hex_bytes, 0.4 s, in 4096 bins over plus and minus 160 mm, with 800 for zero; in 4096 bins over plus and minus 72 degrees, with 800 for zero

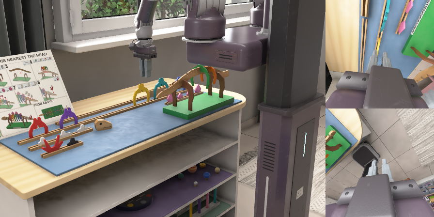R 496 272 1726, 0 100 0, 95 0 31, 16. L -79 398 1680, 1 100 -1, 75 -1 -66, 16. Base. Camera 1280, -1 31 95, 100 2 0

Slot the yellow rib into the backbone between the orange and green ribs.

800800800800800800D317C67D28A17FE80A82BD3D800800800
